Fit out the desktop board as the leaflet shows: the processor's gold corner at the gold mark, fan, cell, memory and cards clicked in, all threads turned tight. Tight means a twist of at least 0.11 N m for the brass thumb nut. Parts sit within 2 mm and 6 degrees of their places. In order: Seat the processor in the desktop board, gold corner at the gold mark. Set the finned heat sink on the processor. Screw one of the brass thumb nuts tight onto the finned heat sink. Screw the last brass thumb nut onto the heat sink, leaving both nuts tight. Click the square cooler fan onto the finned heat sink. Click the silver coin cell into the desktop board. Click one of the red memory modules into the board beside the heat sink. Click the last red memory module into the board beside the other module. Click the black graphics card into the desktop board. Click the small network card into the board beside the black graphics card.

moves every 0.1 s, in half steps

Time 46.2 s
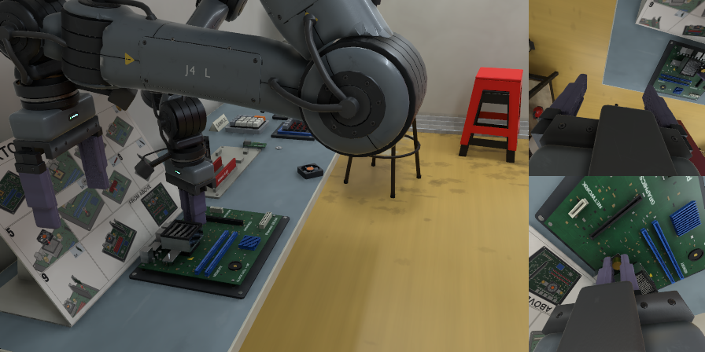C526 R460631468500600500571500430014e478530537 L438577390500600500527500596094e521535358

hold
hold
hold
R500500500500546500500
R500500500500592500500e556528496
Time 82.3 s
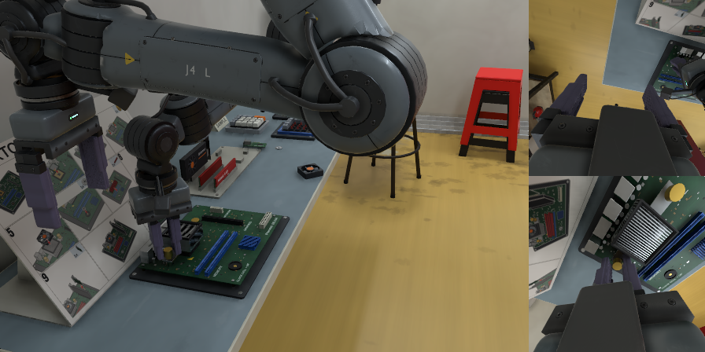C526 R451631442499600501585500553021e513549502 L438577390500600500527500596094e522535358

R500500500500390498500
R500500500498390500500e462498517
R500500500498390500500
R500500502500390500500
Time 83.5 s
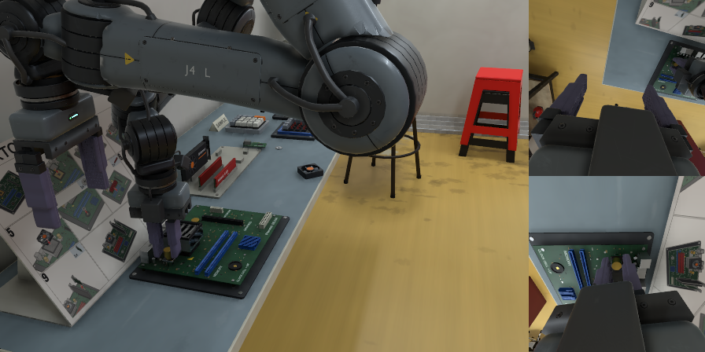C526 R451631442500600500400500504021e478540512 L438577390500600500527500596094e521535358

R500500500500390500500
R500498498500390500500
R500498500500390498500e438462493
R500500500500390498500
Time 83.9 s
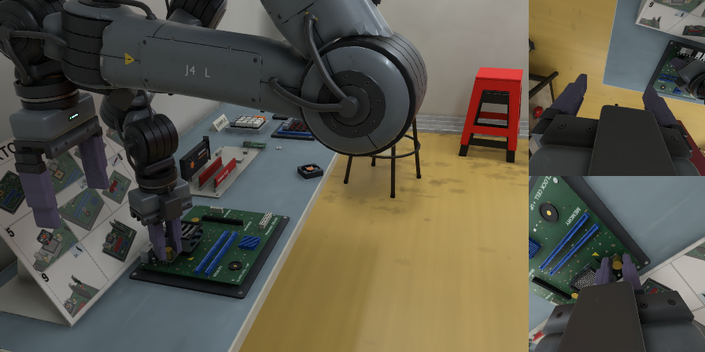C526 R452630442500600500431500428021e465533512 L438577390500600500527500596094e521535358

R498500500500390500500
R500500500500390500500
R500500500500390500500
R500500498500390500500
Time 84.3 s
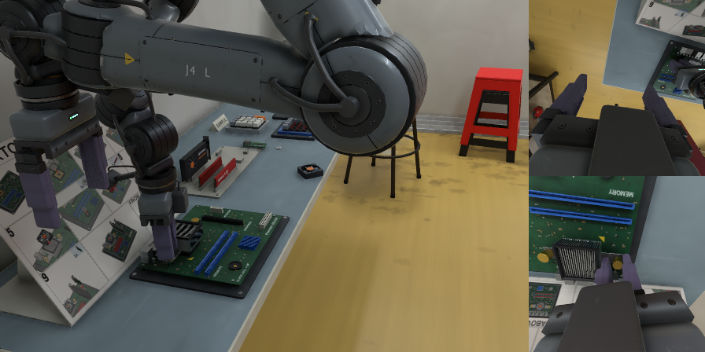C526 R451631442500600500508500400021e454525508 L438577390500600500527500596094e521535358

R500500500500390500500
R500498500500396500479
R500498500500436498500
R500500500500478498500
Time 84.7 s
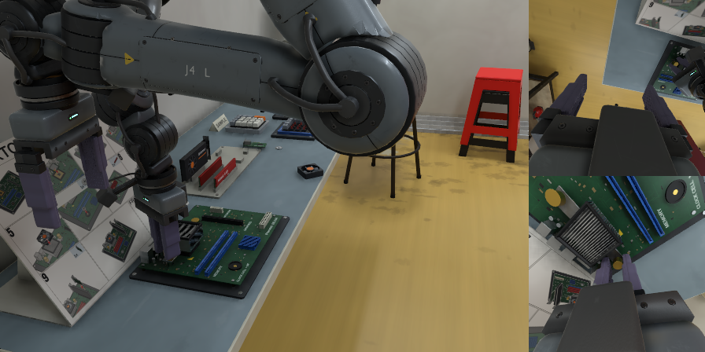C526 R451630442500600500570500429021e446517503 L438577390500600500527500596094e521535358

hold
R500500502
hold
hold
hold
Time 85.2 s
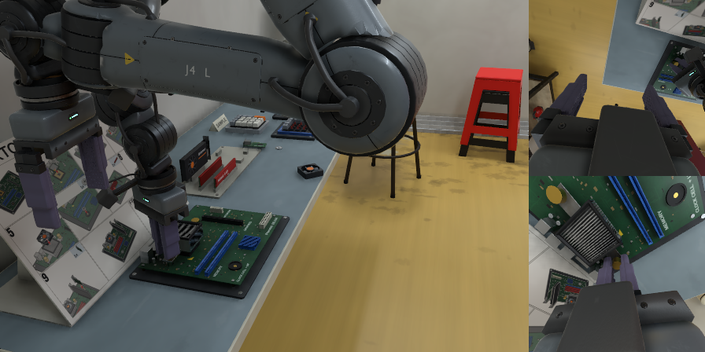C526 R451630442501600500571500430014e446517503 L438577390500600500527500596094e521535358

R500500502500548500500
R500500502500596500500e530532524
R500500502500612500500
R500500502500610500500
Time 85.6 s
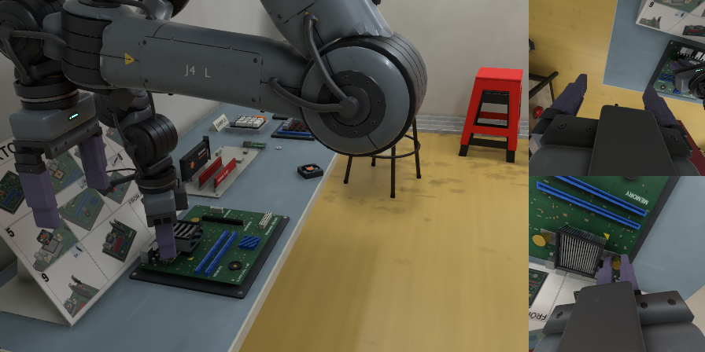C526 R451630442501600500512500401014e452523507 L438577390500600500527500596094e521535358

R500500502500610500500
R500500500500612500500
R500500500500612500500
R500500500500610500500
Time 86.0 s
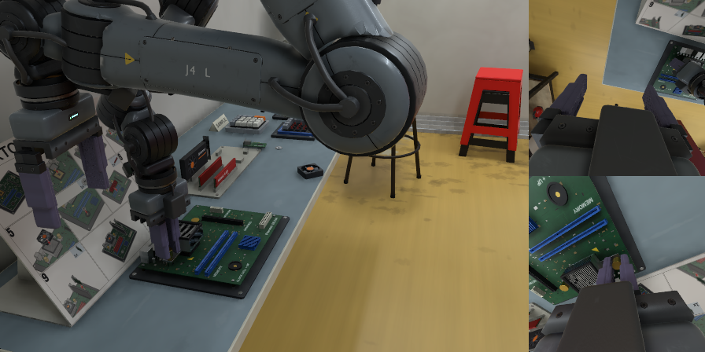C526 R451631442500600500442500419014e463531511 L438577390500600500527500596094e522535358

R500500500500610500500
R500500500500612500500
R498500500500612500500
R498500500500610500500e556528496
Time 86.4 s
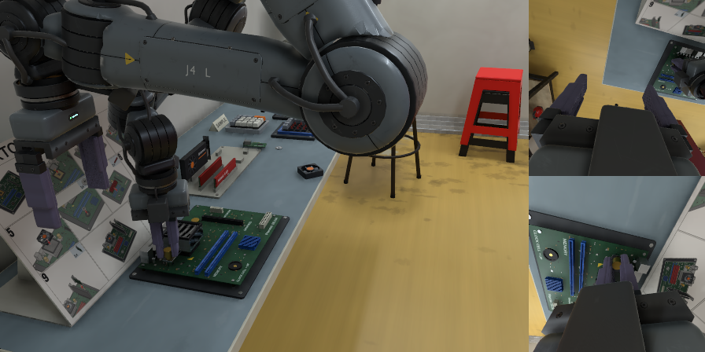C526 R451631442500600500400500500014e476539512 L438577390500600500527500596094e522535358

R498500500500610500500
R498500500500612500500
R498500500500610500500
R498500500500610500500
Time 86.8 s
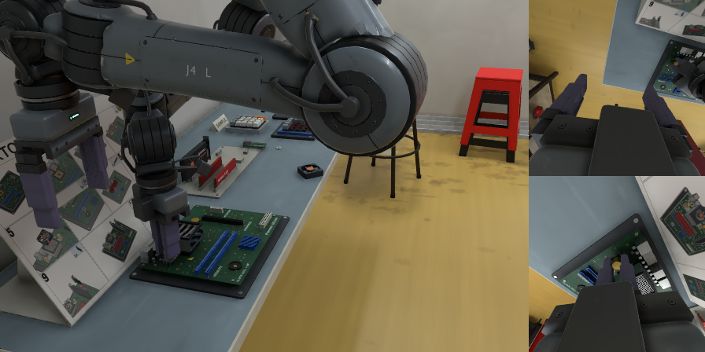C526 R452631442500600500434500575014e490545510 L438577390500600500527500596094e521535358

R498500500500610500500
R498500500500610500500
R498500500500610500500
R498500502500610500500e545506486
